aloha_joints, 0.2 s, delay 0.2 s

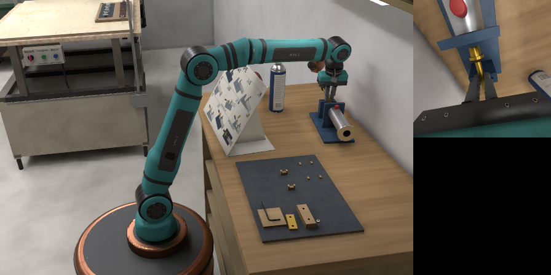R joints -6 17 79 8 82 -76, 829 120 107, 3 15 -99, -99 14 -1, 11. Base. Camera 94 -1432 863, 12 86 -49, 99 -15 -3
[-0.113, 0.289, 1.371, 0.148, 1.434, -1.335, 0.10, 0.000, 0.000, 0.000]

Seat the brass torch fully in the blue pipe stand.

[-0.101, 0.288, 1.378, 0.157, 1.434, -1.347, 0.00, 0.000, 0.000, 0.000]
